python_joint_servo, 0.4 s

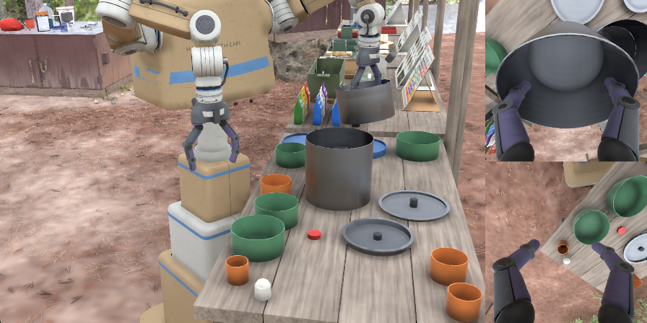R joints 117 28 -125 90 -68 24 69, 440 -277 251, 0 0 -100, 17 98 0, 86, tips 0 -51 146, 0 51 147. L joints 129 41 -125 110 -73 24 -106, 369 320 290, -2 0 -100, 18 -98 0, 121, tips 0 71 145, 0 -67 145. Torso joints 589. Base. Camera 1480 -935 722, -76 54 -36, 59 81 -3
right.servo_j([2.046, 0.481, -2.190, 1.563, -1.178, 0.414, 1.211])
right.gripper.move(0.086)
right.move_thumb(0.000, -0.051, 0.146)
right.move_index(0.000, 0.051, 0.147)
left.servo_j([2.246, 0.716, -2.187, 1.920, -1.272, 0.424, -1.855])
left.gripper.move(0.121)
left.move_thumb(0.000, 0.071, 0.145)
left.move_index(0.000, -0.067, 0.145)
torso.move(0.589)
base.move(0.000, 0.000, 0.000)

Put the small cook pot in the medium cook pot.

right.servo_j([2.046, 0.481, -2.189, 1.565, -1.178, 0.414, 1.212])
left.servo_j([2.133, 0.402, -2.103, 1.678, -1.286, 0.592, -1.766])
left.gripper.move(0.126)
left.move_thumb(0.000, 0.084, 0.140)
left.move_index(0.000, -0.100, 0.128)
